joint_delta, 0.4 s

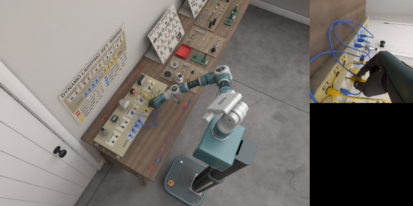R joints 31 64 -68 99 -35 8 25, 525 -196 65, 80 6 -60, -5 100 2, 1, tips 17 35 125, 18 56 126, 7 45 63, -10 43 56, -22 41 51. Torso joints 875. Base. Camera 161 444 1482, 21 -41 -89, -87 -49 2

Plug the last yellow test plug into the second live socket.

R443482558486540507429499t502508498i499491497m500500502r500500501l500500501 B500500500
